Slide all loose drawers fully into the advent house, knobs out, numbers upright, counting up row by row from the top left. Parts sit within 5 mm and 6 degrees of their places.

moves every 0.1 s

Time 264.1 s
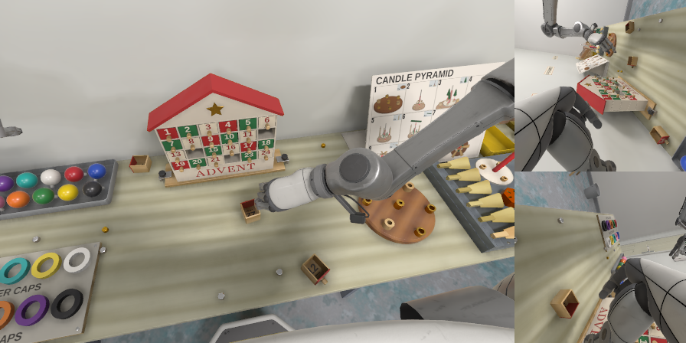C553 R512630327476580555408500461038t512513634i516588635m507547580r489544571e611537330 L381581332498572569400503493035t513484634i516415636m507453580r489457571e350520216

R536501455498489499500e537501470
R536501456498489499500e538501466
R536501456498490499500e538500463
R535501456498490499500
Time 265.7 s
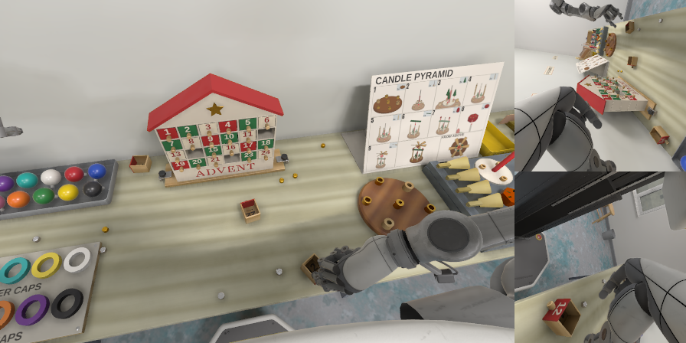C553 R540640292464583543423500436038t512513634i516588635m507547580r489544571e645548291 L381581333497572569400503493035t513484634i516415636m507453580r489457571e350520217

R500524499
R500529499500500500500t500501500i500498500
R501531499t501505500i500495500
R501528499t501508500i500492500
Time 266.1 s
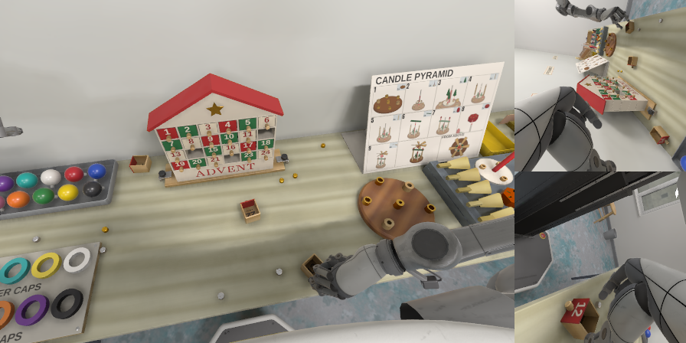C553 R539652292464583543423500436034t513516634i516585636m507547580r489544571e644558291 L381581333497572569400503493035t513484634i516415636m507453580r489457571e350520217

R501522499500501500500t502510500i500490500
R501515499t501508500i500495500
R501507499t501507500
Rt500501499i501494499m500500499
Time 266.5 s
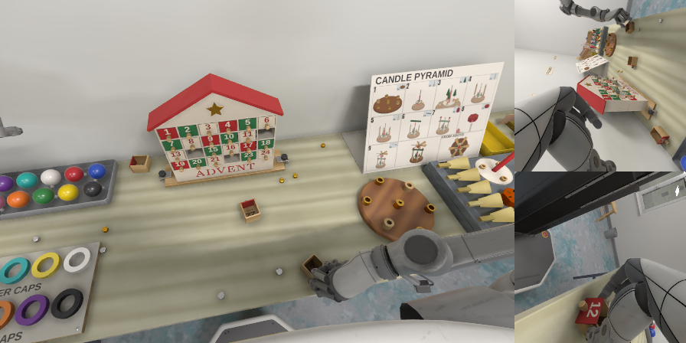C553 R539658292464583543422500437025t514522634i516580636m507547580r489544571e645566288 L381581333497572569400503493035t513484634i516415636m507453580r489457571e350520217

Rt500505499i502488498m500500496r500500497
Rt500509498i502484497
Rt500512498i501487497m500500496r500500497
Rt501516497i501486497m500500497r500500497
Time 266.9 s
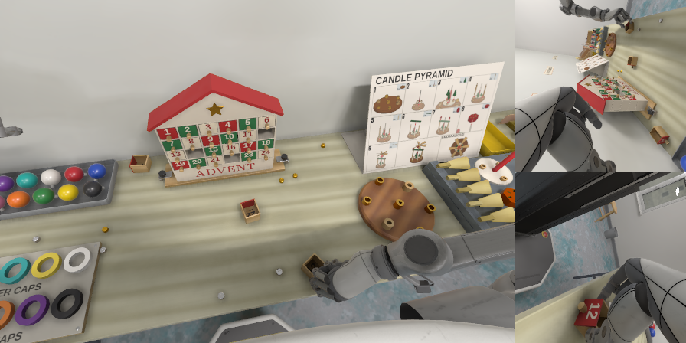C553 R539658292465583543422500437025t514521634i517576635m507547576r489544568e645566288 L381581333497572569400503493035t513484634i516415636m507453580r489457571e350520217

Rt501516497m500500497r500500497
Rt501516497m500500497r500500497
Rt501515497m500500497r500501497
Rt501515497m500500497r500501497
R500499499t501515497m500500497r500501497
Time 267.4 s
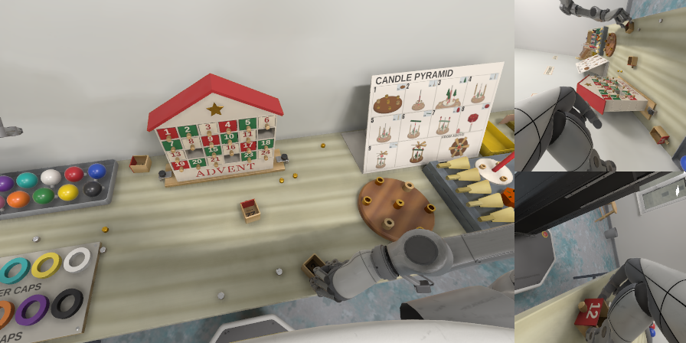C553 R539658292465583543422500437024t514521634i517577635m507547571r489545563e645566288 L381581333497572569400503493035t513484634i516415636m507453580r489457571e350520217

R500493499t501514498m500500497r500501497
R500485500t501514498m500501497
R499475504t501515498r500501499
R497468508t501515497m500501499r500501499
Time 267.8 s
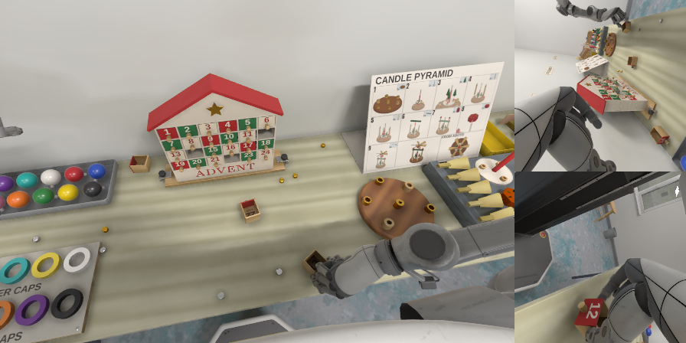C553 R539650293465583543422500437025t514521634i517577635m507548568r489546560e644560291 L381581333497572569400503493035t513484634i516415636m507453580r489457571e350520217

R492467517t501515497
R487470527t501515497
R483474538499501499500t501515497
R480477544498503499500t501515497
